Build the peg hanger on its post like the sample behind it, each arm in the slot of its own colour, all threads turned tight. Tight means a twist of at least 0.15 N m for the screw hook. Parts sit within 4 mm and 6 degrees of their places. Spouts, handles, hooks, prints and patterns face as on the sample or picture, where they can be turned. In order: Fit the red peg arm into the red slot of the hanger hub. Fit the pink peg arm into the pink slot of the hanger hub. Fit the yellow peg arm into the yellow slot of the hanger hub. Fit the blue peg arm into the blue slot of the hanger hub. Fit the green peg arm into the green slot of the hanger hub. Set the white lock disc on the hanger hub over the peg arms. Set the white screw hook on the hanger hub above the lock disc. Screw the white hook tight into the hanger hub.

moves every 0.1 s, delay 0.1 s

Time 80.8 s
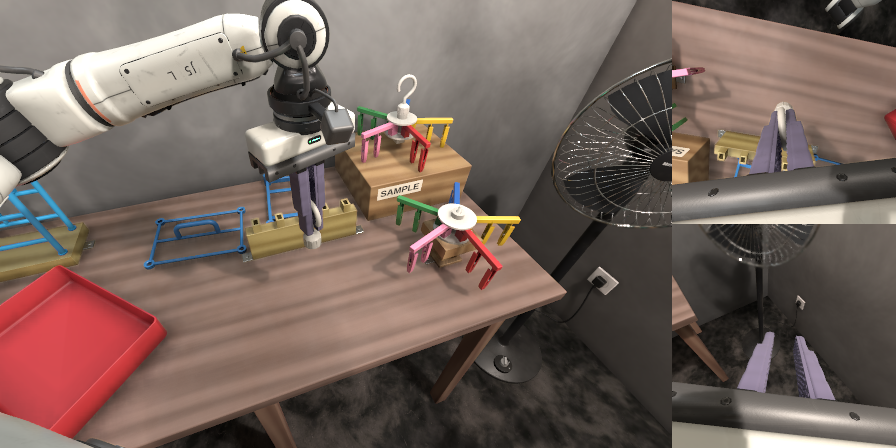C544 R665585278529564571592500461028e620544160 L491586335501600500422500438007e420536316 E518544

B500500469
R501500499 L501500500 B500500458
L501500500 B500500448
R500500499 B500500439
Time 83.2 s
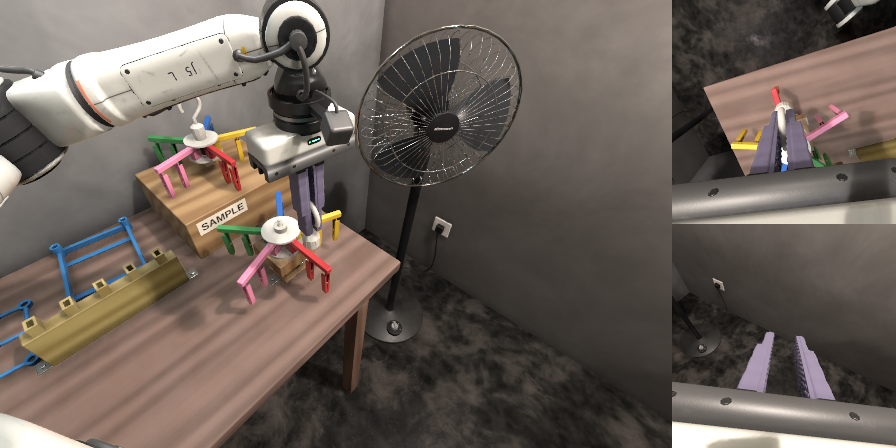C544 R665585279529565571592500462028e617544154 L490586335500600500422500438007e421536315 E518544

B548503554
B537502542
B523501527
R500499497 B509500511
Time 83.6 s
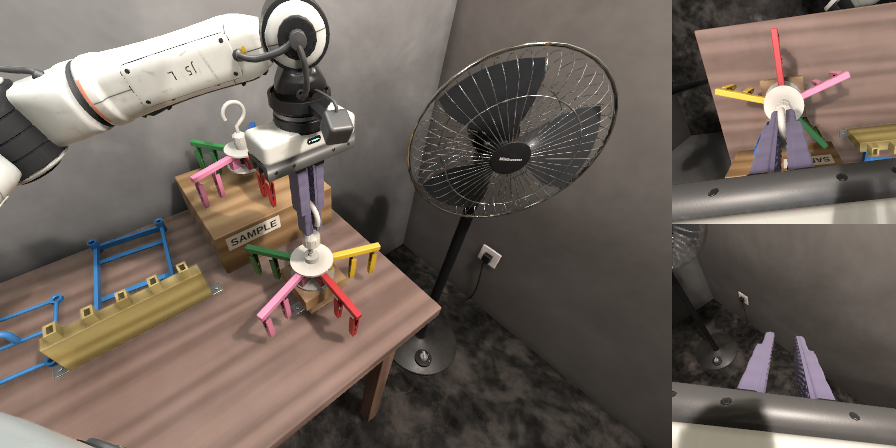C545 R665585279529565570592500461028e620544160 L490586335500600499422500438007e420536316 E518544

R500499495 L501498498
hold
R500499500
hold
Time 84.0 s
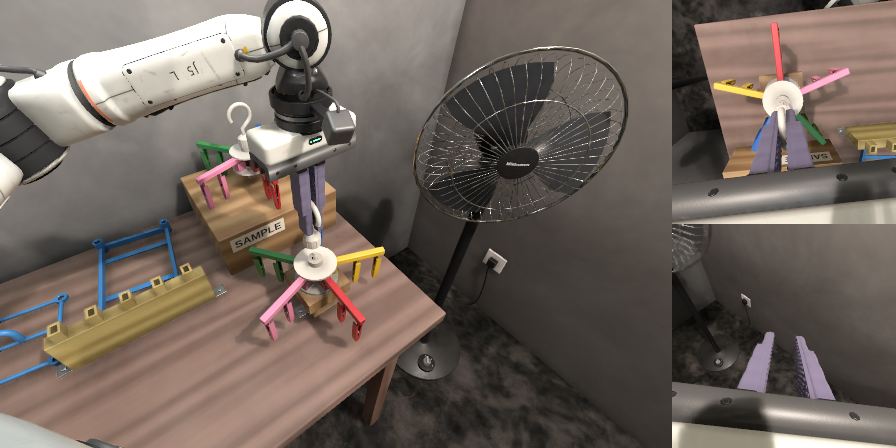C544 R665585278529564571592500461028e620544160 L491586335500600500422500438007e420536317 E518544

hold
hold
L501504500
L501508499
L502509499
